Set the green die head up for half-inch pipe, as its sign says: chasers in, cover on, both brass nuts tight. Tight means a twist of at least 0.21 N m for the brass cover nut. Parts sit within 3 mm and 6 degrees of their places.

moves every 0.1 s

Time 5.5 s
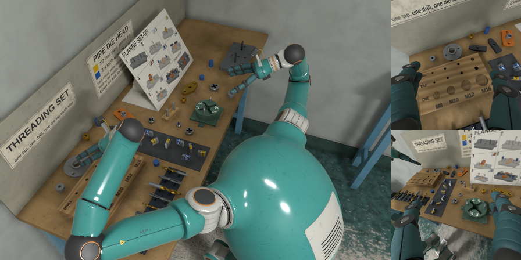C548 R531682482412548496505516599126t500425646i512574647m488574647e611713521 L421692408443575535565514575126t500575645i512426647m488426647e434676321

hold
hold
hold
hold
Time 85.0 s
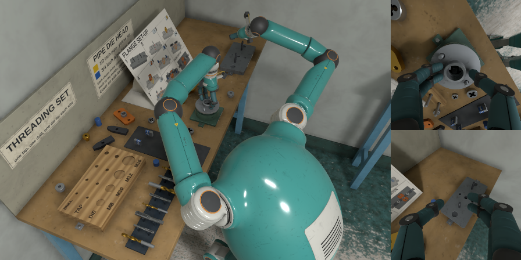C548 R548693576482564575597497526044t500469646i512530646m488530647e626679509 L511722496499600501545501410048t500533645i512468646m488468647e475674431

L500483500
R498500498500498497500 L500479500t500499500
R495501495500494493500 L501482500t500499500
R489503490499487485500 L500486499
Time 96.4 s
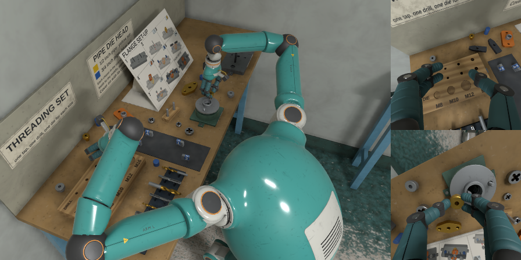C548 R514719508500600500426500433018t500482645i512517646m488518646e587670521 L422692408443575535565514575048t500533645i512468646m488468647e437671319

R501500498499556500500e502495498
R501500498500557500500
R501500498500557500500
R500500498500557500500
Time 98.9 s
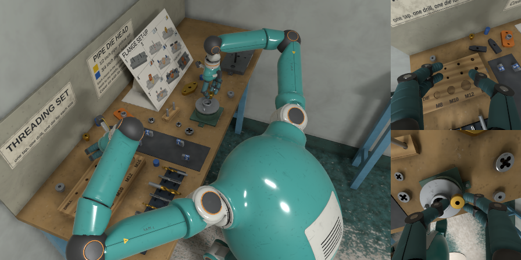C548 R513719507500600500554500584026t500478645i512522647m488522646e587664518 L422692408443575535565514575048t500533645i512468646m488468647e437671319

R501500500500445500500m500501500e501502501
R501500500500444500500
R501500500500443501500t500499500
R501500501500443501500
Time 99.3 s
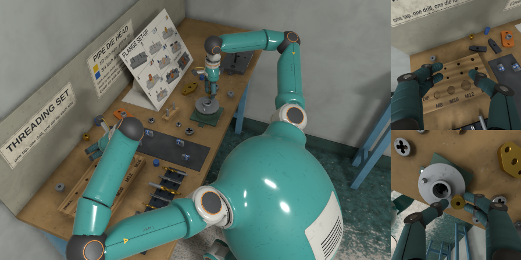C548 R514719507500600500473500596028t500477645i512523647m488522646e587666519 L422691408443575535565514575048t500533645i512468646m488468647e437671319

R501500501501444500500t500499500e500503501
R501500500501444500500t500499500
R501500500500443500500
R501500501500444500500e501502501
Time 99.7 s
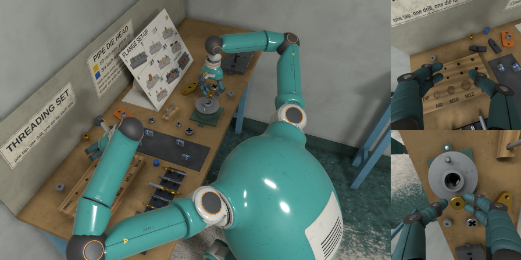C548 R514719507500600500410500543029t500476645i512523647m488522646e587668520 L422691408443575535565514575048t500533645i512468646m488468647e437671319

R500500502500444500500
R499500501500443500500
R500500501500443500500
R500500501500444500500e500502501
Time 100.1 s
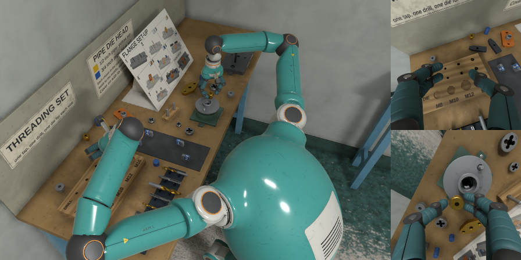C548 R514719507500600500408500461029t500476645i512523647m488522646e587670521 L422692408444575535565514575048t500533645i512468646m488468647e437671319

R500500501501444500500
R499500500501444501500
R499500501500444500500
R499500501500443500500e498503501
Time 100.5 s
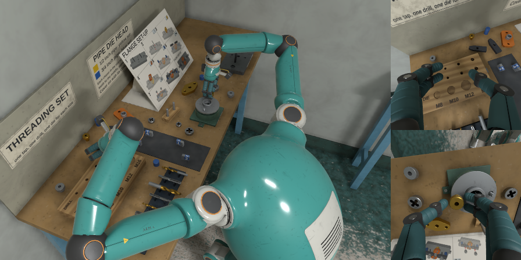C548 R514719508500600500468500405029t500476645i512523647m488522646e587671521 L422692408443575535565514575048t500533645i512468646m488468647e438671319

R499500500500443500500
R499500500500444500500
R499500500500444500500e498502501
R499500500501444500500
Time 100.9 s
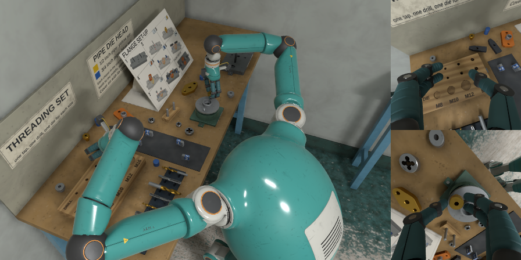C548 R513719508500600500549500413029t500476645i512523647m488522646e586672522 L422691408443575535565514575048t500533645i512468646m488468647e438671319

R499500499501443501500
R499501499500443500500e499503501
R500500499500444500500
R500499499500448500500
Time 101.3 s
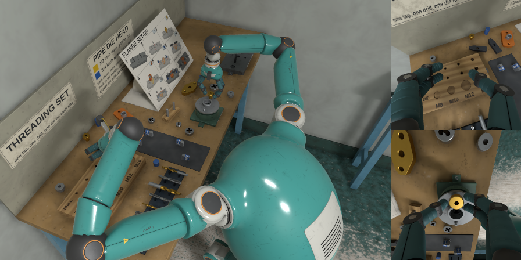C548 R513719507500600500598500479029t500476645i512523647m488522646e585674522 L422692408443575535565514575048t500533645i512468646m488468647e437671319

R500500500500467500500
R500500500500488500500
R500500500
hold
Rt500504500i500496500m500496500
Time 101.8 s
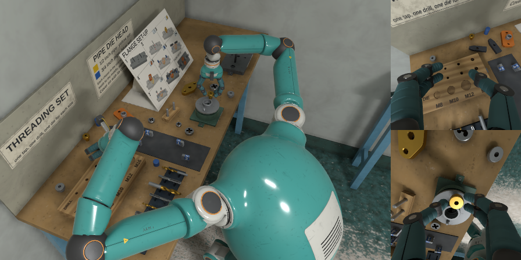C548 R513719507500600500600500498029t500476645i512523647m488522646e585675523 L422691408443575535565514575048t500533645i512468646m488468647e437671319

Rt500505500i500495500
Ri500495500m500495500
R500500500500502500500t500499500i500495500m500495500
R500500500500504500500t500503499i500497499m500498499
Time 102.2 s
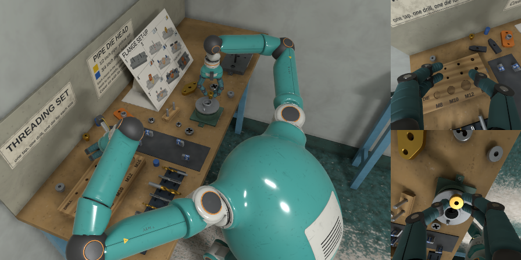C548 R513719507500600500600500496022t500479646i512519647m488518647e585675523 L422691408443575535565514575048t500533645i512468646m488468647e437671319

R500500500500510500500t500510497i500493498m500495498
R499500500500518500500t500516494i500490496m500491497e501496499
R499500501500534500500t500516493i500488495m500490496
R500500501500548500500t500516494i500487495m500489496
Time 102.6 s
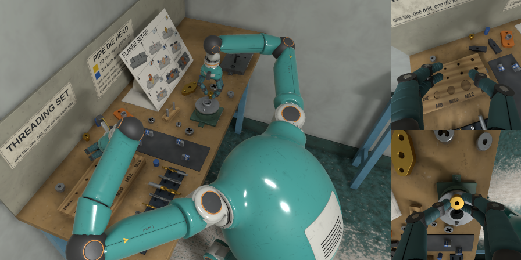C548 R513719508500600500591500459018t500482645i512518646m488517646e585674523 L422691408443575535565514575048t500533645i512468646m488468647e438671319

R501500501500555500500t500510497i500490497m500492498e503495498
R501500500500556500500i500491497m500493498
R501500500500556500500
R501500501500556500500t500511496
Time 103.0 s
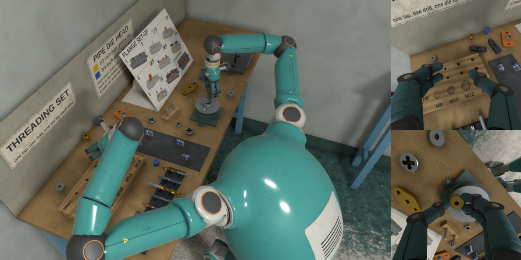C548 R513719508500600500530500405019t500481645i512518646m488517646e586672522 L422692408443575535565514575048t500533645i512468646m488468647e438671319

R501500500499556500500e502495498
R501500500499556500500
R501500500500556500500
R501500499500556500500
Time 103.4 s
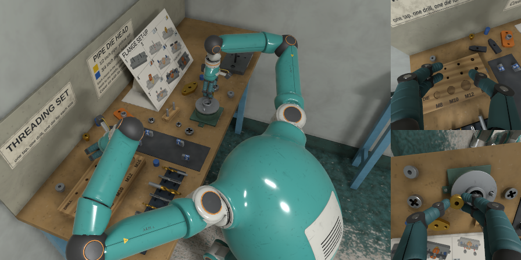C548 R513719508500600500449500414019t500481645i512518646m488517646e587671521 L422691408443575535565514575048t500533645i512468646m488468647e438671319

R501500499499556500500e502495498
R501500499499556500500
R501500499500556499500
R501500498500556499500e500495498
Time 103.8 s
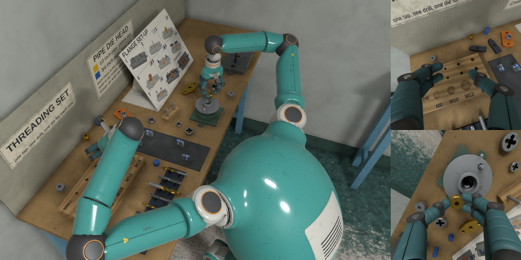C548 R514719508500600500402500480019t500481645i512518646m488517646e587669521 L422692408443575535565514575048t500533645i512468646m488468647e438671319

R500500498500556500500t500512496i500490497m500492498
R500500498500556500500t500514495i500489496m500491497
R500500498499556500500t500515494i500488496m500489496
R499500499499556500500i500487496m500488496e501495498
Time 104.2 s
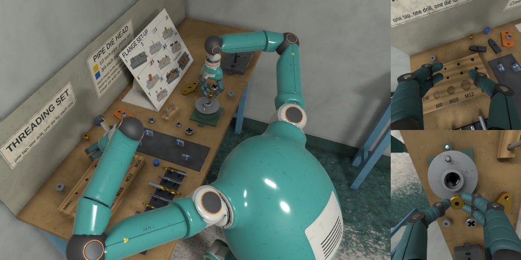C548 R514719507500600500420500560018t500482645i512518646m488518646e587668520 L422692408443575535565514575048t500533645i512468646m488468647e438671319

R499500499500556500500
R499500498500556500500
R499500499500556500500e499496498
R499500499500556500500
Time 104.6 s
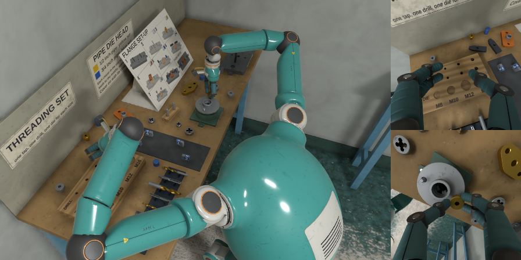C548 R513719507500600500491500600018t500482645i512518647m488517646e587666519 L422692408443575535565514575048t500533645i512468646m488468647e438671319

R499500499500556500500e500494497
R499501499499556500500
R499500500499556500500
R499500500500552500500
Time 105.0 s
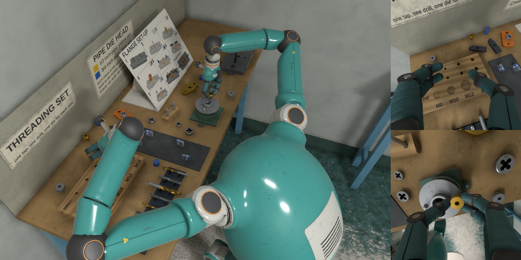C548 R513719507500600500568500574018t500482645i512518647m488517646e587664518 L422692408443575535565514575048t500533645i512468646m488468647e437671319

R499500499500533500500
R500500499500512500500
hold
hold
Rt500511496i500490496m500491497
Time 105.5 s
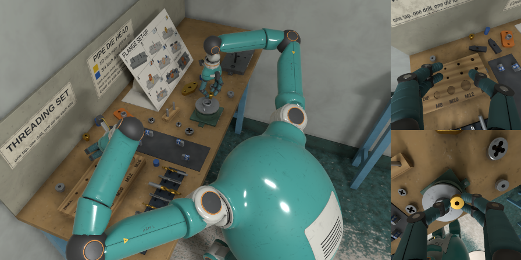C548 R513719507500600500581500559018t500482645i512518647m488517646e587664518 L422692408443575535565514575048t500533645i512468646m488468647e437671319

R500500499500498500500t500504499i500496499m500497499
R500500499500491500500t500499500i500501500m500501500e500498499
R500500499500481500500t500498500i500502500m500502500
R500501499500465500500t500497500i500503500m500503500
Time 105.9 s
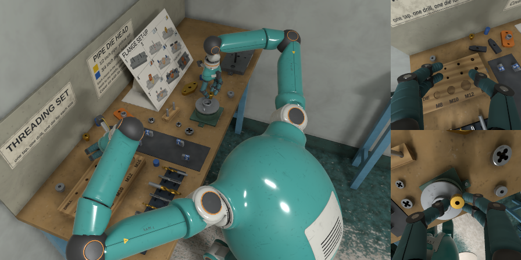C548 R513719507500600500567500574023t500480645i512521647m488520646e587664518 L422691408443575535565514575048t500533645i512468646m488468647e437671319

R500501500500451500500t500497500i500502500m500503500
R501500500500445500500i500502500m500503500e500502501
R501500500500444500500
R501500500500443501500m500501500
